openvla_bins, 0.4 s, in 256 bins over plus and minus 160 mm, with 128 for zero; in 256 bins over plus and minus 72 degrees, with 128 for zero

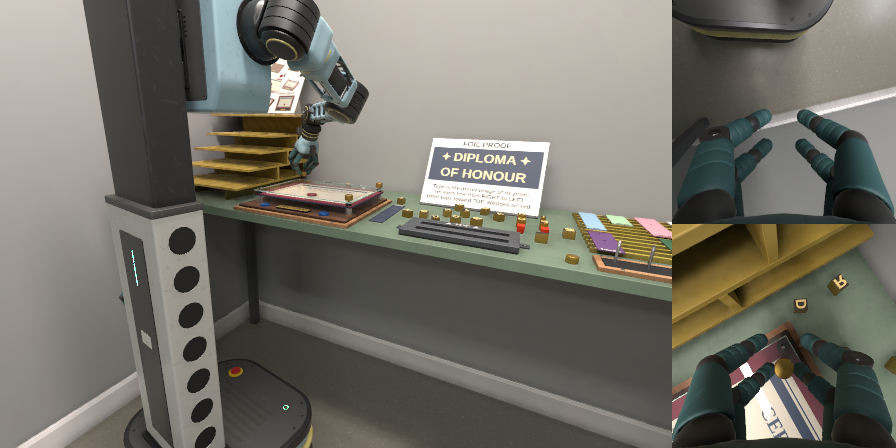R -129 -208 1305, -26 73 63, 85 -14 52, 33, tips 18 -24 131, 19 25 131, -19 17 132, -19 -17 131. L -633 272 1121, -13 98 14, -60 3 -80, 26, tips 18 21 131, 19 -21 131, -19 -21 131, -19 21 131. Base. Camera 1074, 2 -96 -29

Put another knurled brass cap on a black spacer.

127 128 128 128 128 128 75 128 128 128 128 128 128 128 128 128 128 128 128 128 128 128 128 128 128 59 128 128 128 128 128 128 128 128 128 128 128 128 128 128 128
